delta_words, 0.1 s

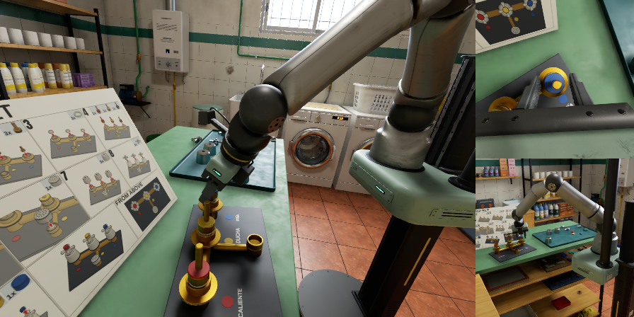R -35 263 424, -36 89 28, 44 -11 89, 45. Base. Camera 1210, 3 39 92, 100 -8 0

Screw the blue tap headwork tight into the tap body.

R left 1 tipnear 8 ccw 10 tipright 16 B500500500
